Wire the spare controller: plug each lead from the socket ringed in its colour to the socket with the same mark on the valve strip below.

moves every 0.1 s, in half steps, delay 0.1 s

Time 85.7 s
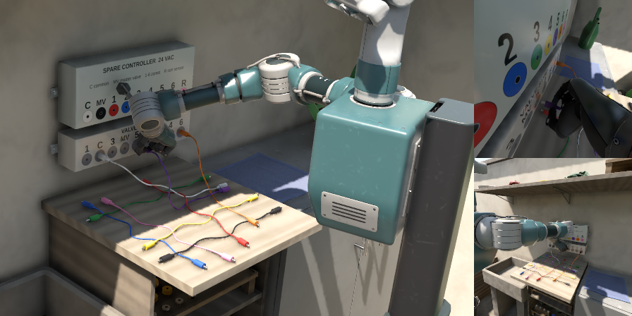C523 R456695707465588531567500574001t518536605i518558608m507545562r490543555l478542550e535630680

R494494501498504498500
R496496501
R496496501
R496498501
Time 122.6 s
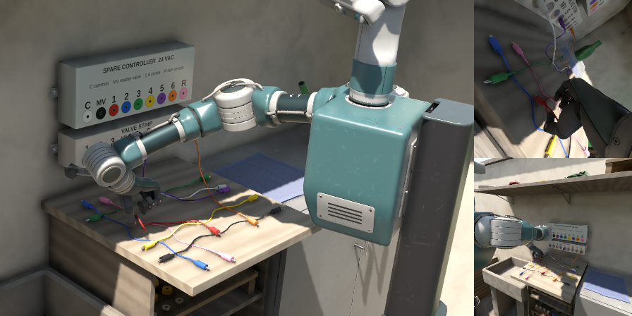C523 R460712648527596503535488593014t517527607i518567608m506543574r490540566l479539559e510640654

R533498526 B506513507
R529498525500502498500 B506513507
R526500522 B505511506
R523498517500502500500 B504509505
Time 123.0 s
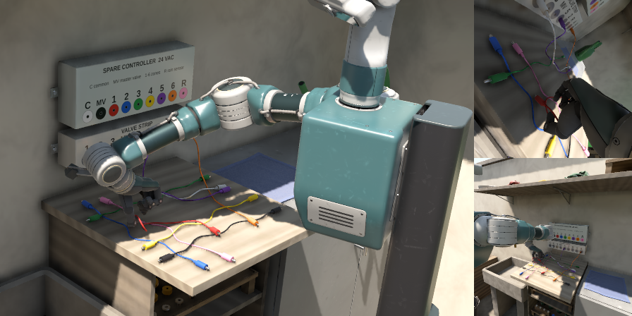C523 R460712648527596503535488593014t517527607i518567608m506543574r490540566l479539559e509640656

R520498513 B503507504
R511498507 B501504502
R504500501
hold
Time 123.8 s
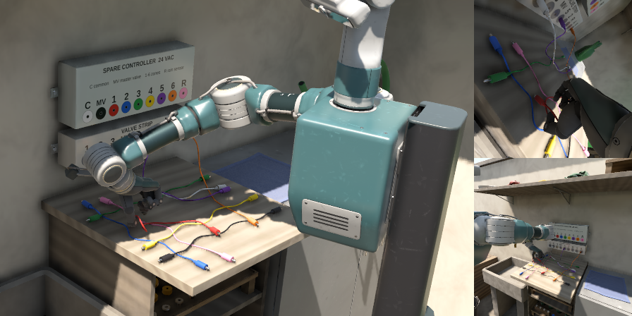C523 R460712648527596503535488593014t517527607i518567608m506543574r490540566l479539559e508640657

R494502499502534498500e470484471
R488502499503552497500e457484453
R484502500505566495500e461502444
R484504500505562495500e464520441
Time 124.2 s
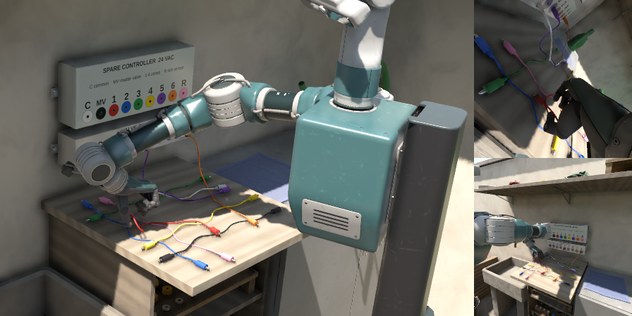C523 R459713647529596498555486583014t517527607i518567608m506543574r490540566l479539559e503637652

R487510501503546497500t500501500i500499500e471522446
R492510506500526498500
R496512507
R501512506
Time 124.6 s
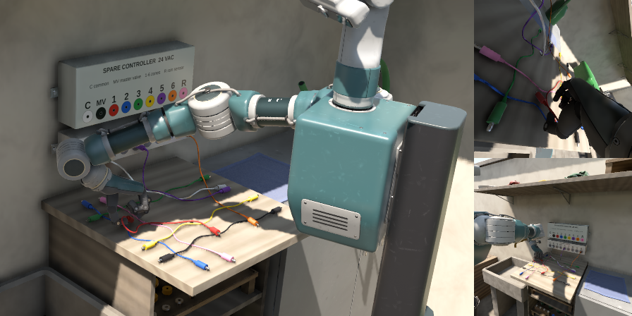C523 R456714648529595489579482558013t517527607i518567608m506543574r490540566l479539559e498641641

R501510504t500502500i500497500
Rt500504500i500495500
Rt500504500i500495500
Rt500503500i500495500
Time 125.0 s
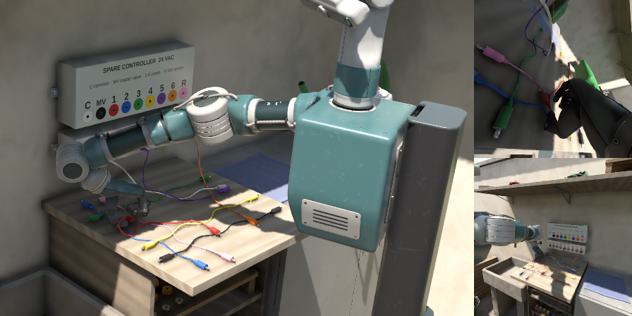C523 R455717649529595489579482558010t518529607i518564608m506543574r490540566l479539559e497643640

Rt500502500i501495500
Rt500502500i501495500
Rt500503500i501495500
Rt500503500i500495500
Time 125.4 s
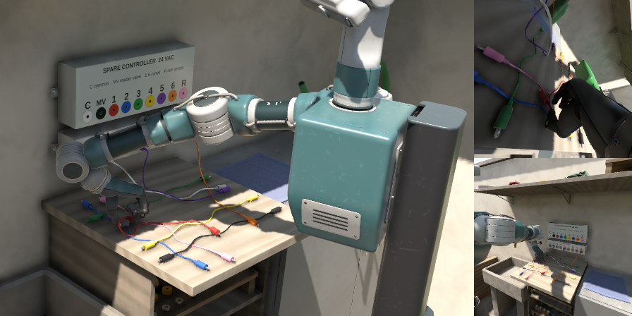C523 R455717649529595489579482558003t518533607i519558608m506543574r490540566l479539559e497643640

Rt500503500i500495500
Rt500503500i501495499
Rt500504500i501495499
Ri501495498
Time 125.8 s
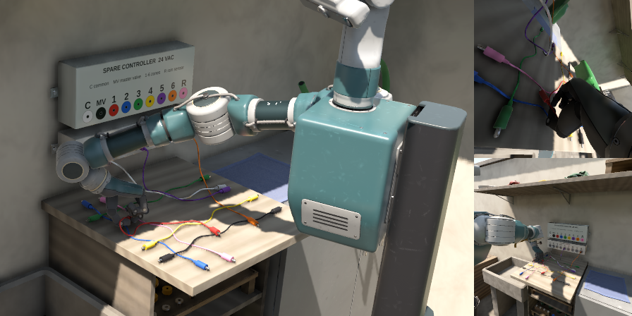C523 R455717649529595489579482558000t518536607i519552608m506543574r490540566l479539559e497643640

Rt500505500
Rt500505499
Rt500506499i500498499
Rt500506499
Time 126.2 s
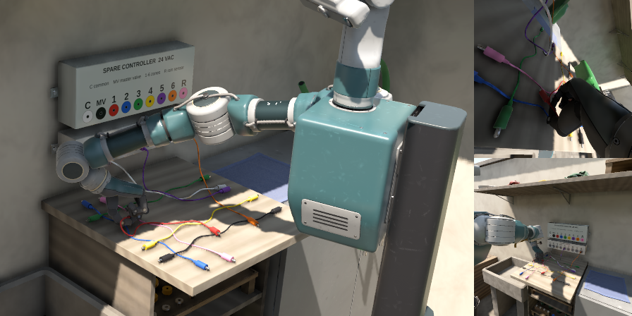C523 R455717649529595489579482558000t517539608i520550608m506543574r490540566l479539559e497643640

Rt500506498
Rt501507498
Rt501504497
Rt502507495i501493495m500500497r500501498l500500498
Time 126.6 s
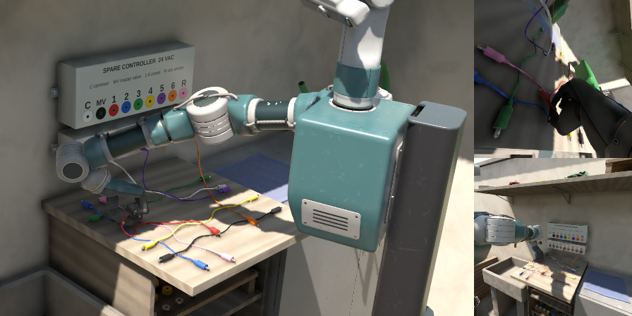C523 R455717649529595489579482558000t517541608i519551609m506544574r490540566l479539559e497643640

Rt502511493i502490493r500500497l501500497
Rt502512493i502489493m500500497r500500497
Rt502511493m500500497r500500497l501501498
Rm500500497r500500497l500500498
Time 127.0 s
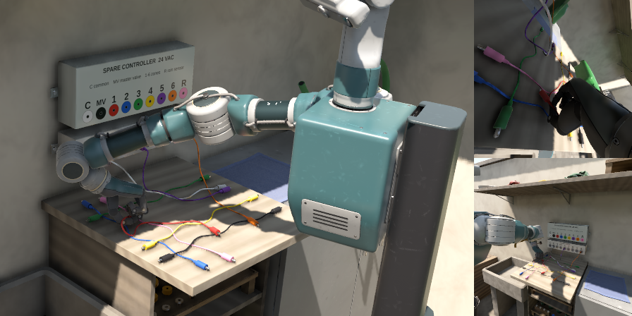C523 R455717649529595489579482558000t517542607i519551608m506544571r490540563l479539557e497643640

Rm500500497r500500497l500500498
Rm500500497r500500497l500500498
R505498497m500500497r500500497l500501498
Rm500500497l500501498
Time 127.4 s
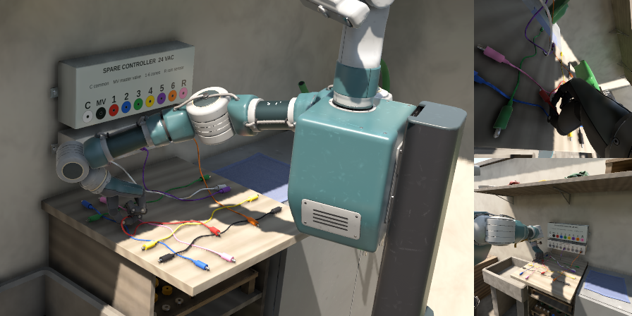C523 R455717649529595489579482558000t517542607i520551608m506544567r491540560l479540554e497643640

Rm500500497r499501498l500501498
Rm500501498l500501498
Rm500501498r500501499
Rr500501499
Rr500502499
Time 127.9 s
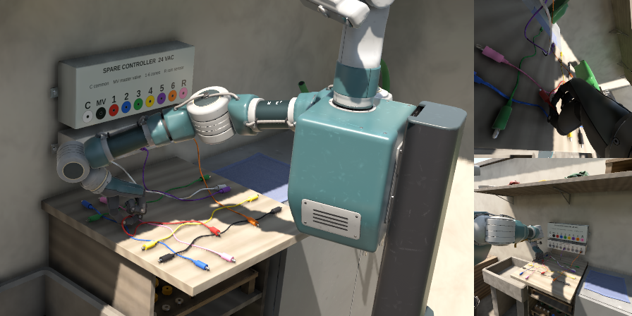C523 R456717649529595489579482558000t517542607i520551608m506545563r490541557l478542551e497642640

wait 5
R500496498i501490493
R500494498500498502500t501504496i500497496m500500503r500499502l500499501
Rt500492499i498510499m500499506r500499504l501499503
R502496498t499482500i497519500m500499510r500497507l501498507
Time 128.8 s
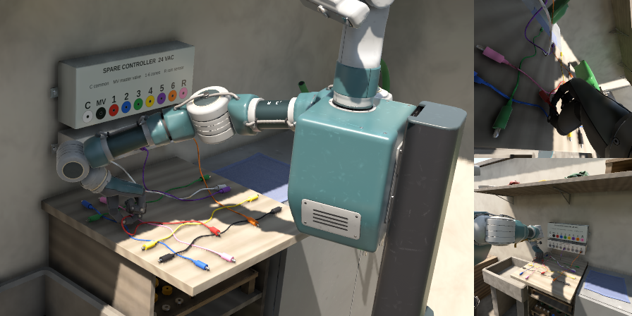C523 R455716649529595489579483559000t517541607i520551608m506545563r490543556l478541551e497642640

Rt499482501i497518501r500498507l500499504
Rt500488500m500500505
R501496496l500500502
R500492498500498502500i500501500r500500502
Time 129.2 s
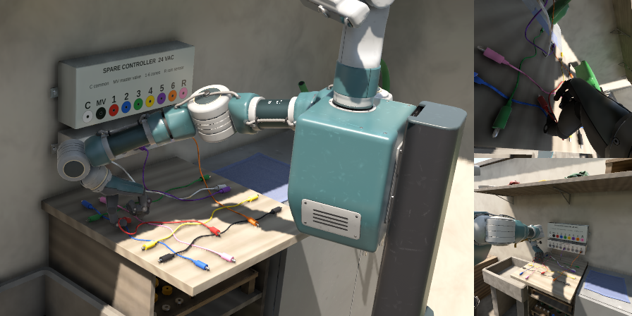C523 R455716650529595489579483559019t516523607i517570608m506544573r490540564l478540556e498642641

R500480502494490507500
R497470503491482512500l500500501
R499462506491476514500
R499456504492472517500
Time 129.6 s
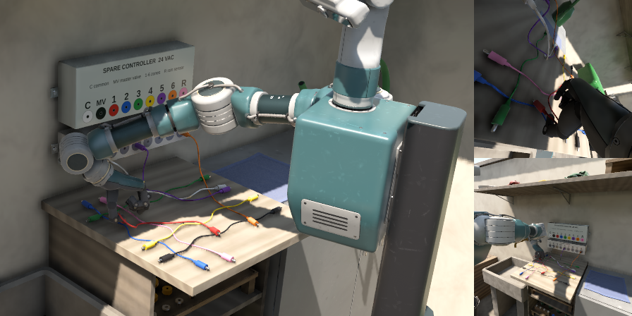C523 R454712650525596488575489565020t517522606i517571608m506544574r490540566l478539559e500637646

R508454502501466523500l501500501
R519454496510460529500e551440565
R531458497515450534500
R538464496516440536500t500501500i500499500
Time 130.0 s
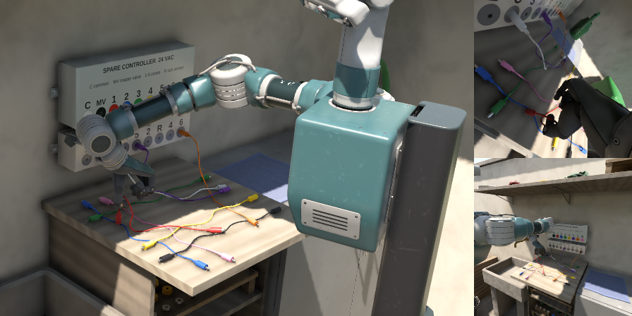C523 R455703652511599493558499582020t517522606i517571608m506544574r490540566l479539560e508626659

R540476497509426531500t500505500i500495500e577454560
R539492499503414521500e585464558
R536502502501406515500i500496500e599478559
R534508504497402512500t500502500i500498500e618494559
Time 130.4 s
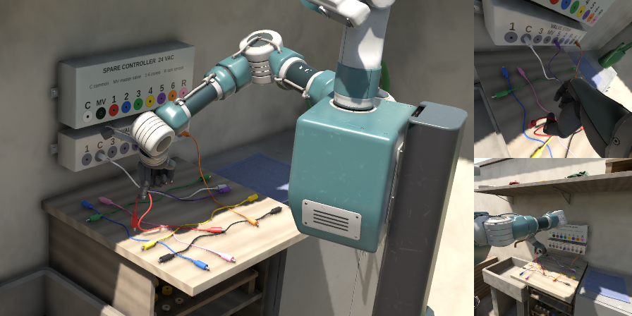C523 R462698653489599501508500600015t517526606i517567608m506544574r490540566l479539560e525616673

R532508503493402511500t500502500e637518556
R532508503493402511500t500498500i500498499e653528549
R530504505491404512500t501501499i501495498m500500499r500501498l500500499e649528531
R530506503490408510500t501500500i500499500m500500501r500501500l500499500
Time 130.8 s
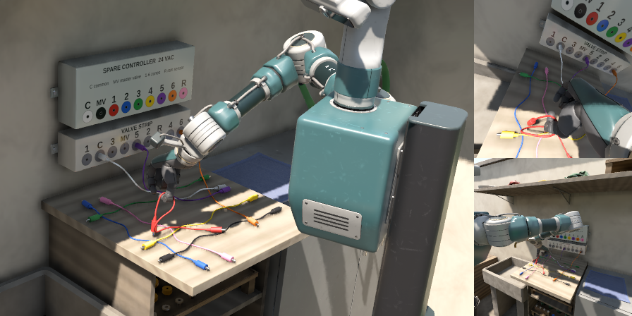C523 R468700654485598488440501580012t517528606i517565608m506544574r490540566l479539560e553618684

R526504504490424508500t500502500i500499500m500501500r500500499
R518502504492446506500i500502501m500500501r500500501
R512502503493462503500
R512502501494468501500
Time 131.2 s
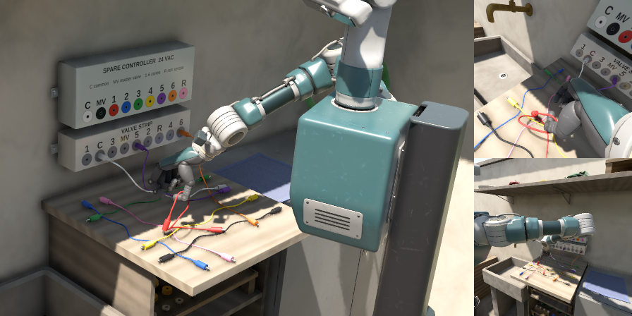C523 R474701654491596475407501536010t517529606i518564608m506544574r490540566l479539560e572619686

R514502501495470503500l500501500
R516502504495470503500
R516502502496468501500e508502500
R518504500496466501500e516526502
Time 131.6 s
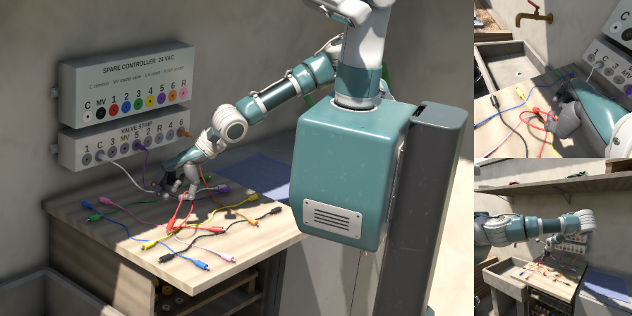C523 R478702655497595469401501513010t517529606i518565608m506543574r490540566l479539560e573615686

R525508497492464500500e526544502
R529506500492464500500e524544501
R529506498492464498500
R529504498492464498500
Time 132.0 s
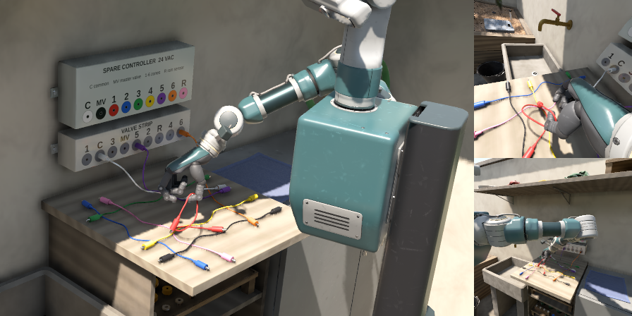C523 R482703656505593465401501488010t517529606i518565608m506543574r490540566l479539560e577622686

R547516500490456498500
R569530503487446495500e500532498
R565540502487454495500
R543542499491472496500
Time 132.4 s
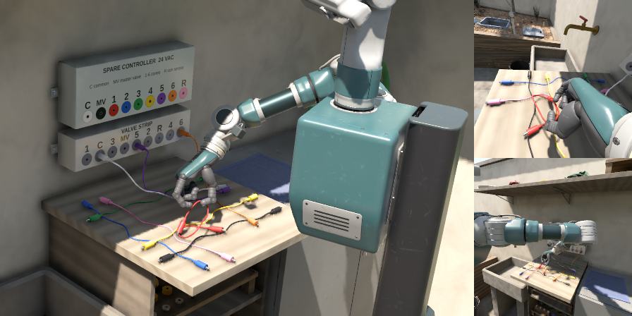C523 R493707656519590461410501457010t517529606i518565608m506543574r490540566l479539560e578627686

R521532499
R509520498
R502510498
hold
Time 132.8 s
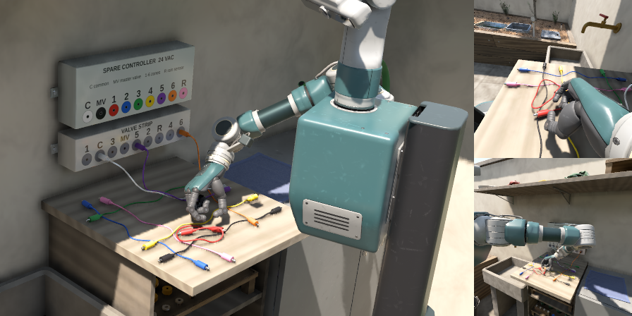C523 R499714656526588460416500446010t517529606i518565608m506543574r490540566l479539560e576631686

hold
hold
R501492496
R499482496
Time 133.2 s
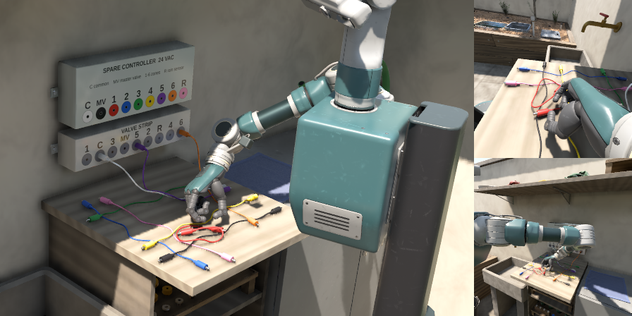C523 R499714657526588460416500446010t517529606i518565608m506543574r490540566l479539560e576631686

R493464494500502500500
R481444492500506500500
R462428487500516500500
R442418483500526500500
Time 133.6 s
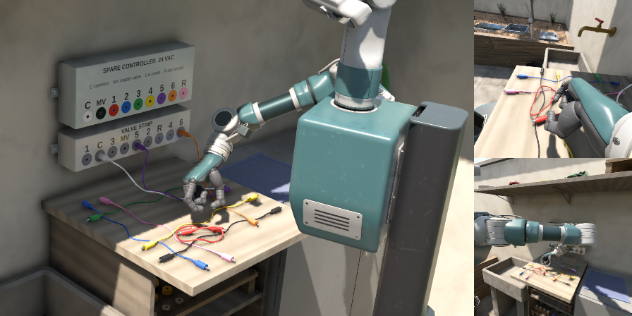C523 R496705656525588459414500449010t517529606i518565608m506543574r490540566l479539560e577629686

R432418476500540500500e502470502
R430424472500552500500
R444442475502558500500
R462460477500558500500
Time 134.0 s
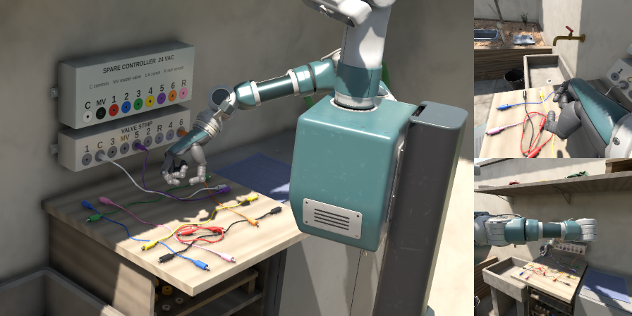C523 R481689651511588454402501478010t517529606i518565608m506543574r490540566l479539560e577623686

R474474480500556502500e513476497
R486488482500550500500
R491496484500546500500
R497502485498544500500e511512498
